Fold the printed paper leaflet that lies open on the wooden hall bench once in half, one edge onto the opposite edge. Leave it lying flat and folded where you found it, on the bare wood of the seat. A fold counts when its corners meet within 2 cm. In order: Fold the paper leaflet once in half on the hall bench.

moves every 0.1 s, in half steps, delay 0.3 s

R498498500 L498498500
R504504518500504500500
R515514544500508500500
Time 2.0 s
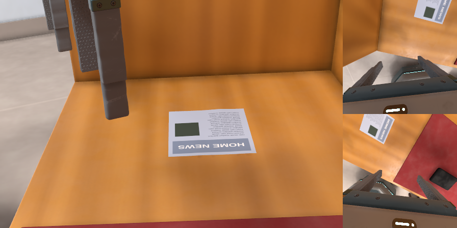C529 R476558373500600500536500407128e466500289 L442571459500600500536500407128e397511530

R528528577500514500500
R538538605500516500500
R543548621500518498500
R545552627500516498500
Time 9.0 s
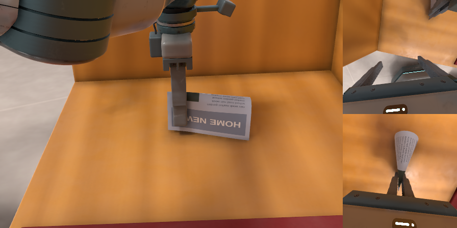C529 R498604432500600500501500400003e473525352 L442571459500600500536500407128e397511530

hold
R498498500500500498540
R498498500500500498540
R498498498500500500540
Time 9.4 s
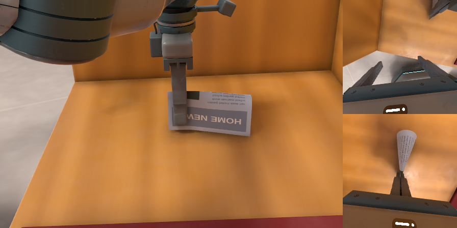C529 R499604432500600500501500400002e473525352 L442571459500600500536500407128e397511530

R500498498500500500540
R500498498500500500540
R500498500500500500540
R498498500500500500532
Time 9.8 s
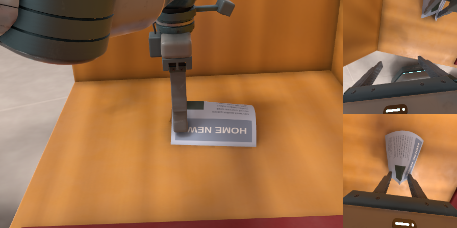C529 R498604432500600500501500400071e473525352 L442571459500600500536500407128e397511530

hold
R500498500
R524500499
R558504501
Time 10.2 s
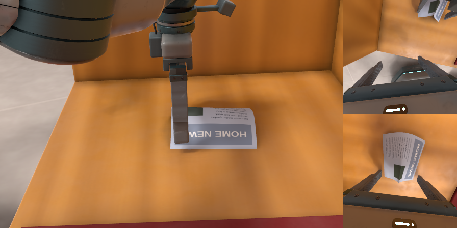C529 R498604432500600500501500400128e473525352 L442571459500600500536500407128e397511530

R588506500
R604508500
R586514500
R554522499502500498496
R524524499
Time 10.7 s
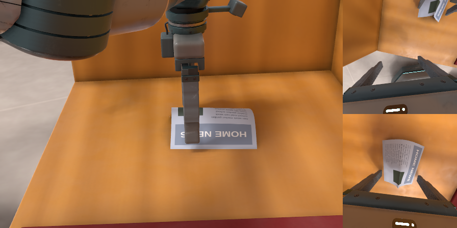C529 R505605432499600499501499400128e472524355 L442571459500600500536500407128e397511530

R508522500500500498484
R502512502500500498500
hold
R500500498500500498490
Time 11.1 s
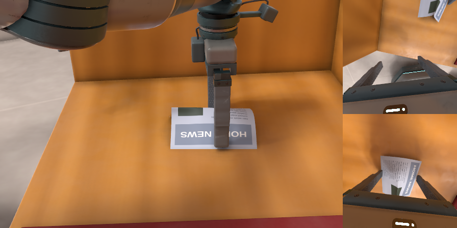C529 R516608432499600500501500400124e471525362 L442571459500600500536500407128e397511530

R500500498500500500490
R500500498500500500494
hold
R498500498
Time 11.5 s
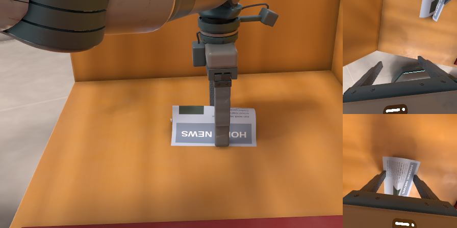C529 R516609432500600500501500400098e470526362 L442571459500600500536500407128e397511530

hold
R498500498500500500490
R498494498
R498486498500500500490e504490502
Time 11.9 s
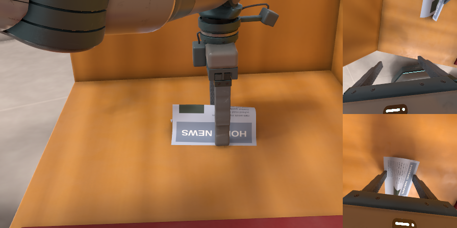C529 R516609432500600500501500400092e470526362 L442571459500600500536500407128e397511530

R498482498500500500490
R500480500500500500490
R500482500500500500490
R500484500500500500490
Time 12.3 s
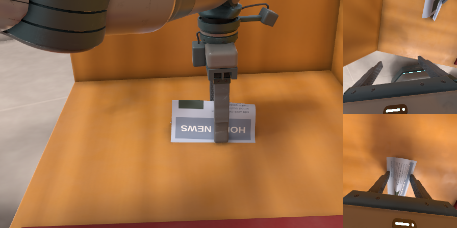C529 R516609432500600500501500400072e471525362 L442571459500600500536500407128e397511530

R498488500500500500490
R498492500500500500490
R498494500500500500490
R500494500500500500490
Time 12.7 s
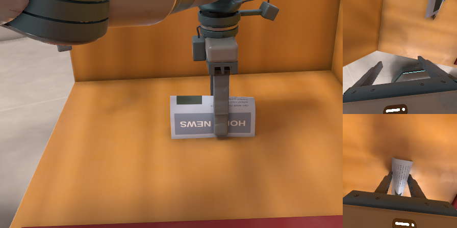C529 R516607432500600500501500400052e471523361 L442571459500600500536500407128e397511530

R500492500500500500490
R498490500500500500490
R498492498500500500490
R498494498500500500490
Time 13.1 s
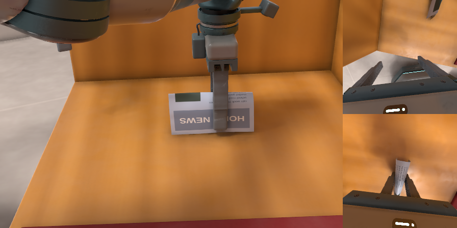C529 R516606432500600500501500400032e471523361 L442571459500600500536500407128e397511530

R500496498500500500490
R500498500500500500494
R500498500500500500494
R498498500500500500495
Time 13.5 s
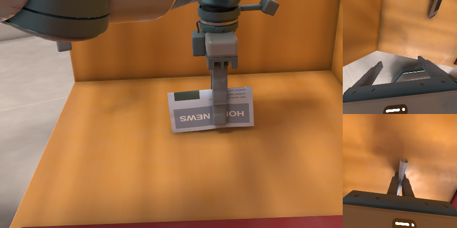C529 R516605432500600500501500400013e472523361 L442571459500600500536500407128e397511530

hold
hold
R498498498
R496500498
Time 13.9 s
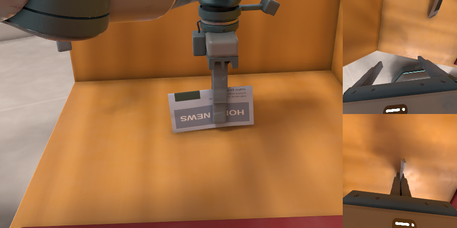C529 R516605432500600500501500400002e472522361 L442571459500600500536500407128e397511530

hold
hold
hold
R500498498500500498540
R500498498500500498540
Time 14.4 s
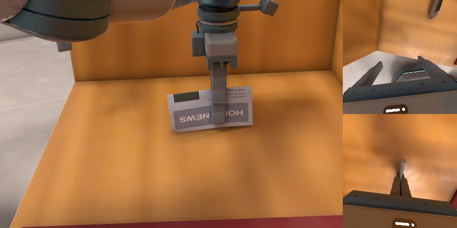C529 R516605432500600500501500400002e472523361 L442571459500600500536500407128e397511530

R500498498500500500540
R498498498500500500530
hold
R498498500
R500498500500500500525
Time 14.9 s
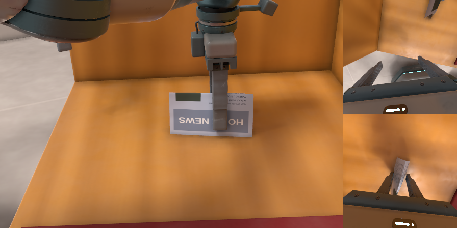C529 R516605432500600500501500400050e472523361 L442571459500600500536500407128e397511530

R524490499
R556480501500500500491
R564476501
R546484501500500500460
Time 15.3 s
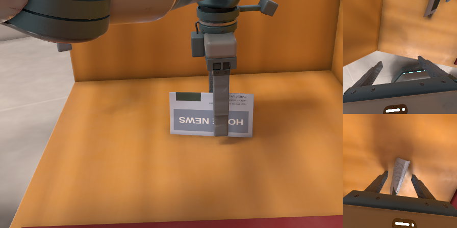C529 R516605432500600499501499400096e472523361 L442571459500600500536500407128e397511530

R522490499502500498460
R506490498502500498486
hold
R500492500
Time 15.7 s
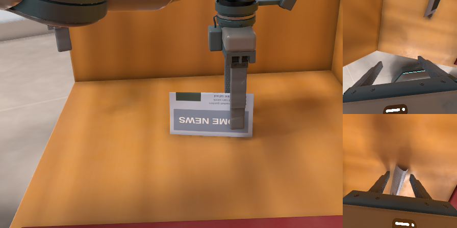C529 R524603432499600499501499400057e470520368 L442571459500600500536500407128e397511530

hold
R500496500500500500460
R498496498500500500460
R498498498500500500493
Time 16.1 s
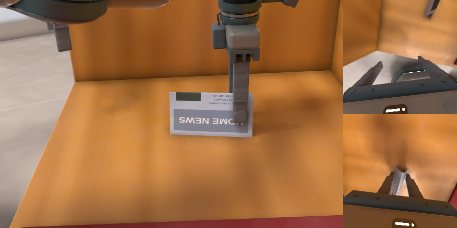C529 R525602432500600500501500400043e471520367 L442571459500600500536500407128e397511530

R498498498
R498498498500500500495
hold
R498498500500500500538
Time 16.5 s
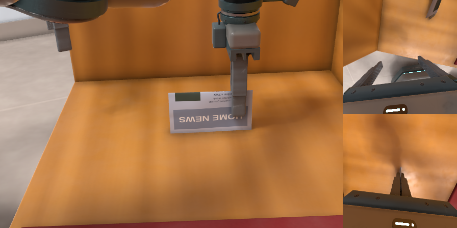C529 R525601432500600500501500400002e471520367 L442571459500600500536500407128e397511530

hold
hold
hold
R498498498500500500520
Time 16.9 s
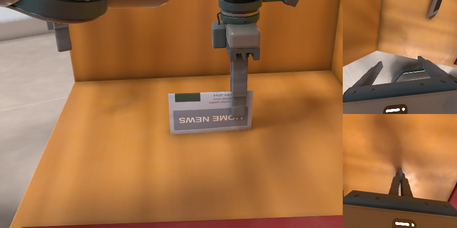C529 R525602432500600500501500400022e471520367 L442571459500600500536500407128e397511530

R476496499
R444494497e511504456
R414494498
R398492496500500500492
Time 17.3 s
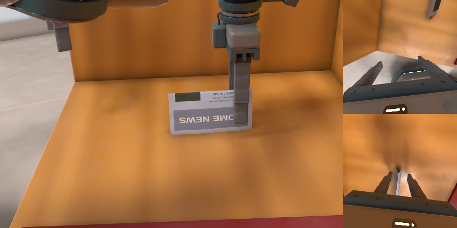C529 R525602432500600500501500400060e471520368 L442571459500600500536500407128e397511530

R414496496
R444498497500500502475
R474496499500500502500
R490494498
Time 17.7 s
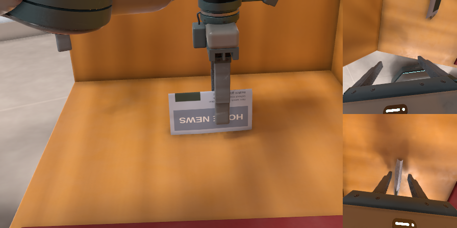C529 R515601432501600500501500400052e473521359 L442571459500600500536500407128e397511530

R496492500
hold
hold
R498496500500500500473
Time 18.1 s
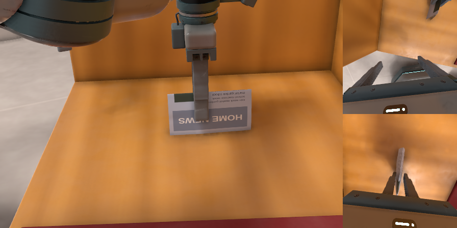C529 R508601432500600500501500400027e473522355 L442571459500600500536500407128e397511530

hold
hold
hold
hold
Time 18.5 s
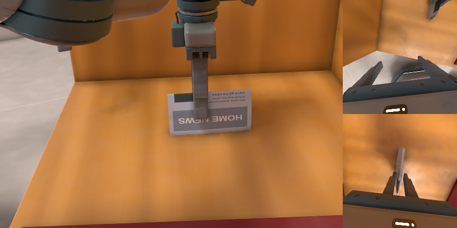C529 R508600432500600500501500400012e473521355 L442571459500600500536500407128e397511530

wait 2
R500496498516500500500
R500494498532500499500
R500496496546500501500
R498498498552500501500
R498500500554500501500e485544384
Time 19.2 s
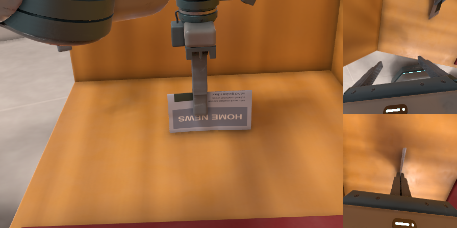C529 R508600432500600501501501400002e473521354 L442571459500600500536500407128e397511530

R498502500556500501500
R500502500556500501500
R500504500552500501500
R500502500538500501500
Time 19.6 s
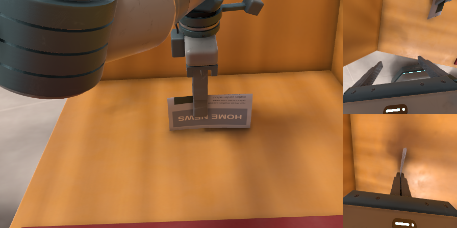C529 R508600432500597526501526403002e473527337 L442571459500600500536500407128e397511530

hold
R500498500510500500500
hold
hold
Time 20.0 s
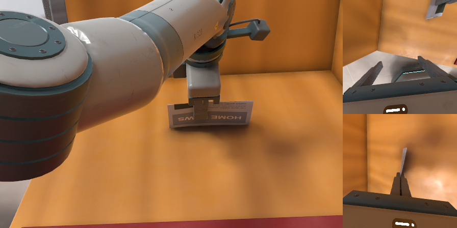C529 R508601432499586551501551414002e468535323 L442571459500600500536500407128e397511530

hold
R498500500500500500523
R498502500500500500540
R498502500500500500540
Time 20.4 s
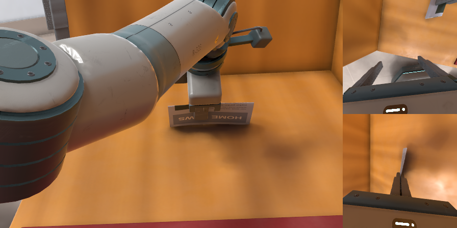C529 R508601432499584555501555416002e467536321 L442571459500600500536500407128e397511530

R498498498500500500532
R500496492
R500494486500500500510
R499496478
